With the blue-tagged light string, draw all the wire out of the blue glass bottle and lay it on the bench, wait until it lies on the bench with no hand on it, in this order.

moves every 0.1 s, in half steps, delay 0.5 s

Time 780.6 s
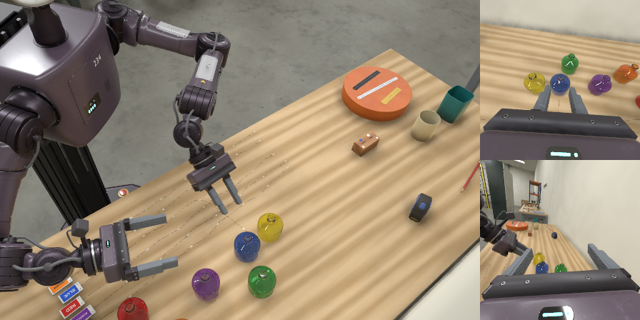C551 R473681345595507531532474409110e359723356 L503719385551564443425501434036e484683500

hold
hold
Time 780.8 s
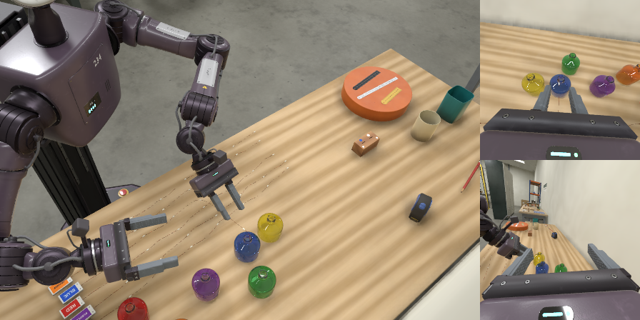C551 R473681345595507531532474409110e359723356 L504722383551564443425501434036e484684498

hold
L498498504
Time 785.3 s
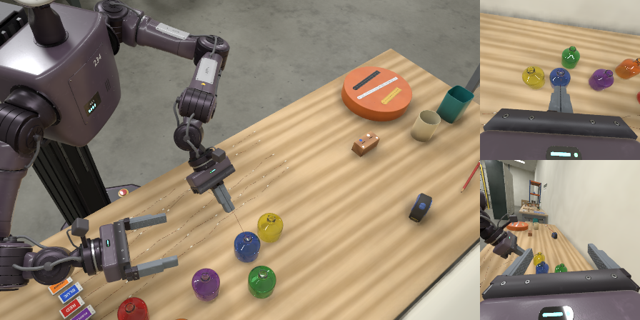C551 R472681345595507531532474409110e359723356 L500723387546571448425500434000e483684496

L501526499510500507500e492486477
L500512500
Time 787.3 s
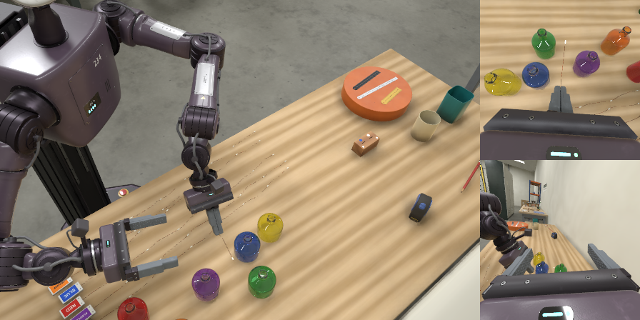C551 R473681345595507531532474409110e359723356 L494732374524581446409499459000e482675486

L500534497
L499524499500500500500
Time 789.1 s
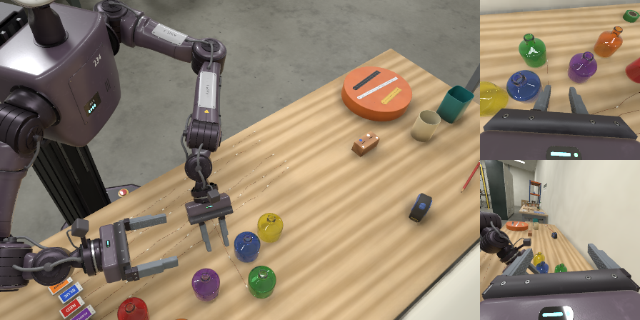C551 R473681345595507531532474409110e359723356 L493737369524571434406500466040e482682489

L495484510
hold
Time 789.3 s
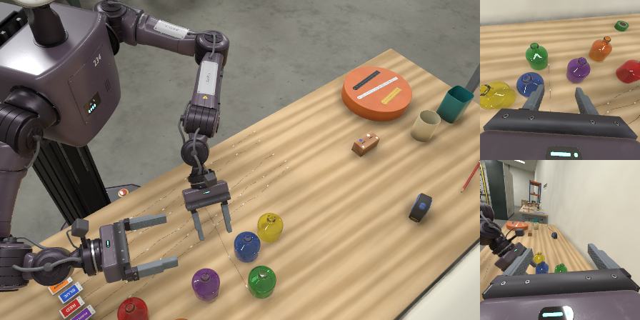C551 R472681345595507531532474409110e359723356 L492728373525568431406500466069e484679495

hold
hold
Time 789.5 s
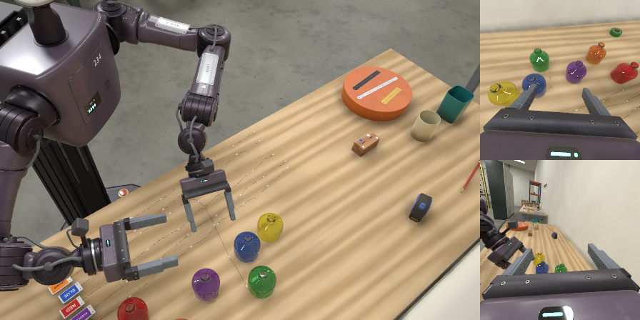C551 R473681345595507531532474409110e359723356 L491722377526566429406500466098e485678500

hold
hold
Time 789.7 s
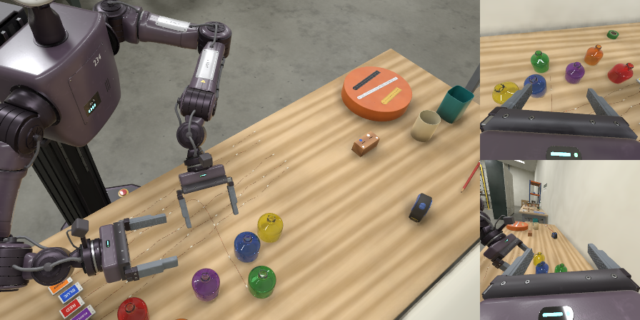C551 R472681345595507531532474409110e359723356 L490720378525564428406500467110e486677503

hold
hold
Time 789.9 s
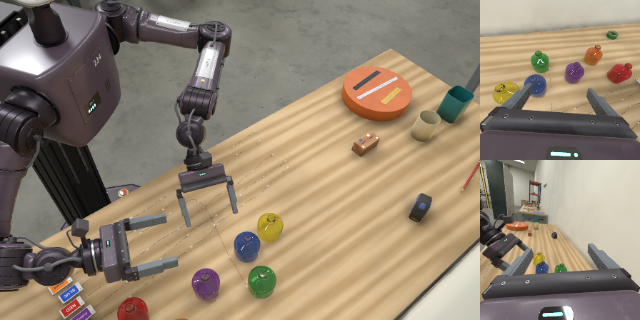C551 R473681345595507531532474409110e359723356 L490720378525565428406500467110e486677503

hold
hold
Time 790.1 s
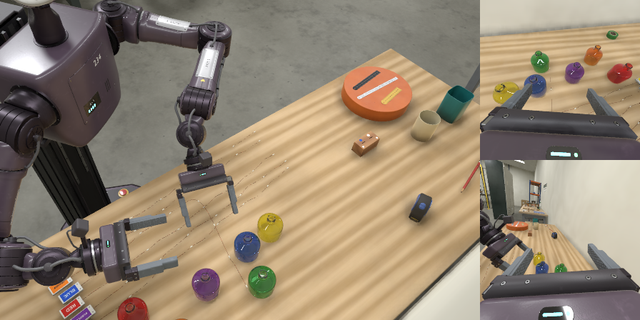C551 R473681345595507531532474409110e359723356 L490720378525565428406500467110e486677503

hold
hold
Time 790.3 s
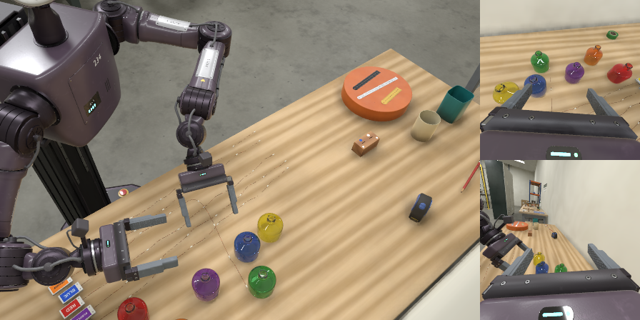C551 R473681345595507531532474409110e359723356 L490720378525565428406500467110e486677503

hold
hold
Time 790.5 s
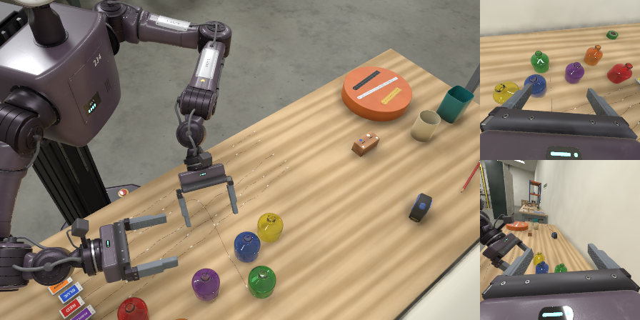C551 R473681345595507531532474409110e359723356 L490720378525565428406500467110e486677503

hold
hold
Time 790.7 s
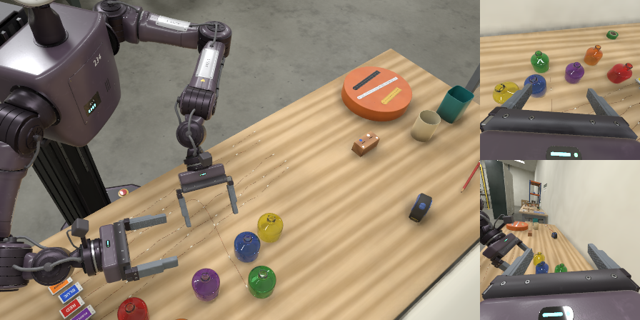C551 R473681345595507531532474409110e359723356 L490720378525565428406500467110e486677503

hold
hold
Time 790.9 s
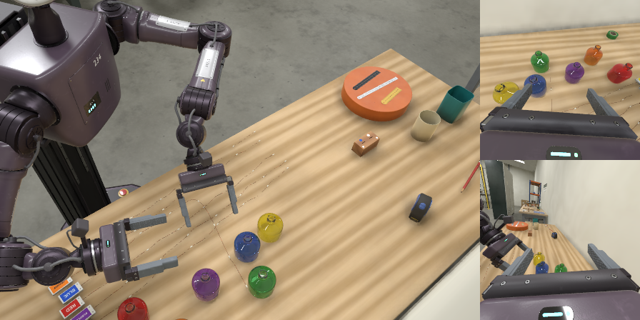C551 R473681345595507531532474409110e359723356 L490720378525565428406500467110e486677503

hold
hold
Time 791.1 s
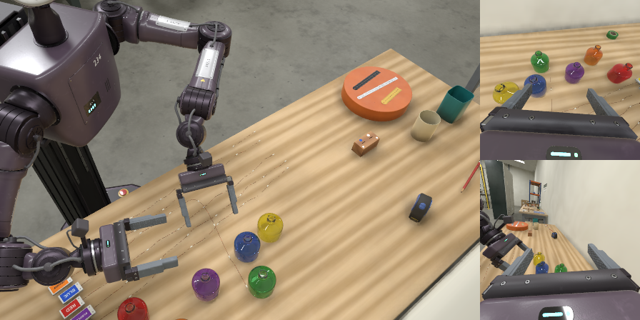C551 R473681345595507531532474409110e359723356 L490720378525565428406500467110e486677503

hold
hold
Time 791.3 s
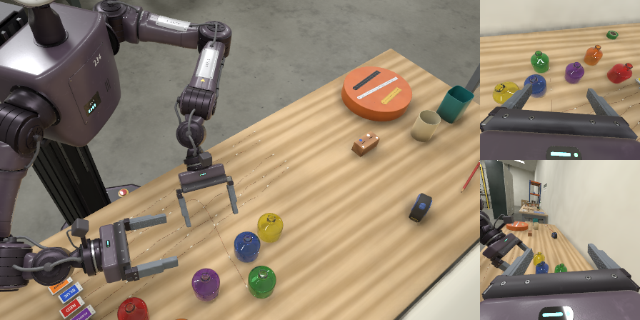C551 R473681345595507531532474409110e359723356 L490720378525565428406500467110e486677503

hold
hold
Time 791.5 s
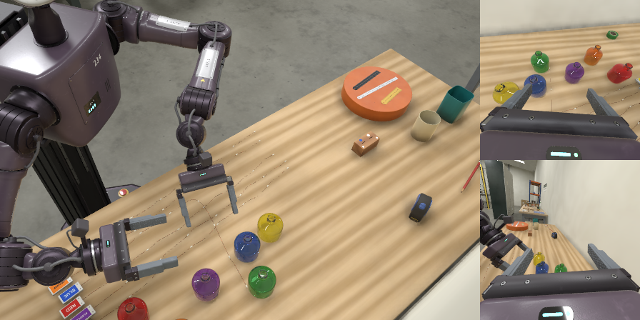C551 R473681345595507531532474409110e359723356 L490720378525565428406500467110e486677503

hold
hold
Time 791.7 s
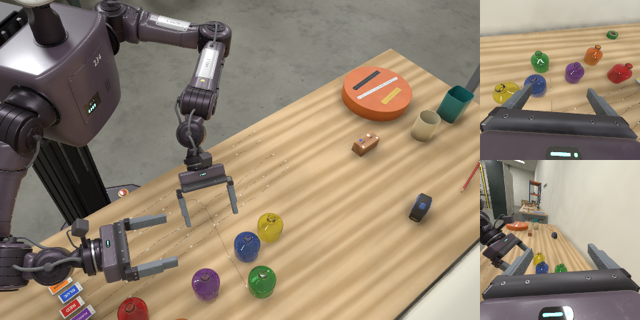C551 R473681345595507531532474409110e359723356 L490720378525565428406500467110e486677503

hold
hold
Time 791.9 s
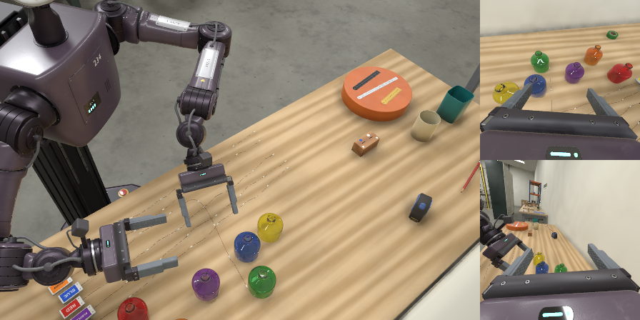C551 R473681345595507531532474409110e359723356 L490720378525565428406500467110e486677503

hold
hold
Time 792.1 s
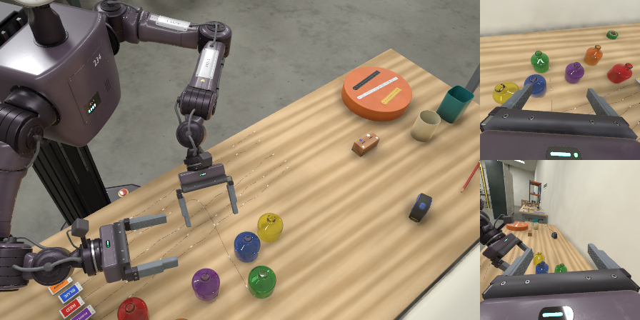C551 R473681345595507531532474409110e359723356 L490720378525565428406500467110e486677503

done
